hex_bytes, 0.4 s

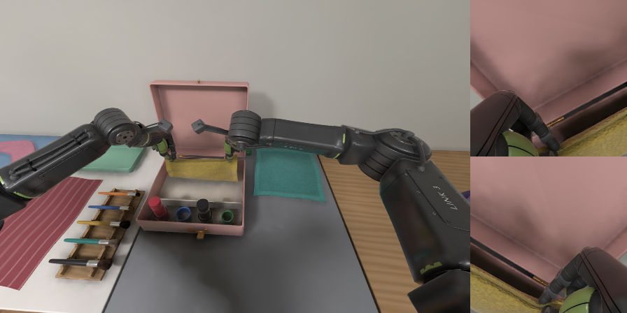R -23 417 419, -16 99 -1, 3 1 100, 0, tips 8 42 122, 17 53 125, 6 45 63, -10 43 56, -22 41 51. L -210 423 428, 18 98 -3, -4 -2 -100, 0, tips 11 -40 123, 18 -49 123, 6 -45 63, -10 -43 56, -22 -42 51. Base. Head -3 44. Camera 543, 0 70 71, 100 0 0

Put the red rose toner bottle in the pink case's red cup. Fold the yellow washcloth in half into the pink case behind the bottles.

7C869B99587880580FFFF8008008008008008008008008008008008008008008007A996799179B7F87F3FFF800800800800800800800800800800800800800800800800800800800800
